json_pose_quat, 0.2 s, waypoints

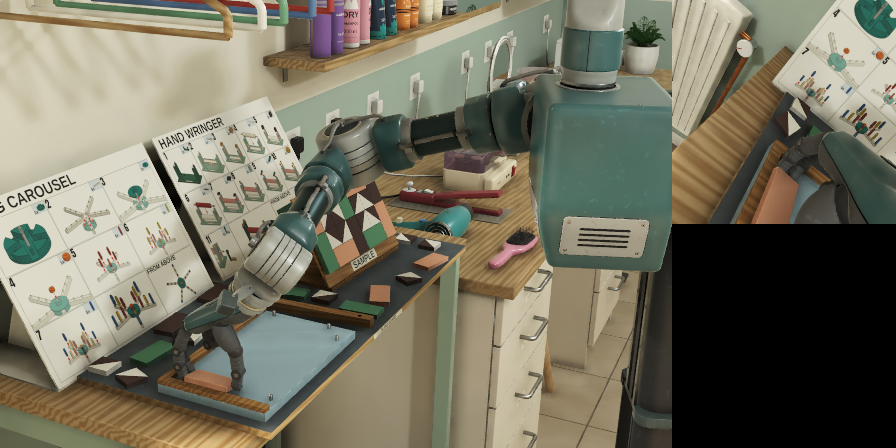R 554 41 926, 1 0 -100, 94 -34 1, 69, tips 14 3 124, 24 87 125, 7 86 125, -10 43 56, -22 42 50. Base. Camera 245 1249 1609, 10 -93 -34, -99 -11 1
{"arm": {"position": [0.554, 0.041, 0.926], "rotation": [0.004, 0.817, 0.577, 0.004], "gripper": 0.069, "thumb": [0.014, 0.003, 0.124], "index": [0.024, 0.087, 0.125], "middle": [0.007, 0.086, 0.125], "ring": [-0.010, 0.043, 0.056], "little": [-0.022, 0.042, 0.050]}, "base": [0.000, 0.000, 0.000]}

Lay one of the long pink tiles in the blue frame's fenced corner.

{"arm": {"position": [0.554, 0.040, 0.926], "gripper": 0.070, "thumb": [0.014, 0.002, 0.124], "index": [0.024, 0.089, 0.125], "middle": [0.007, 0.087, 0.125]}}
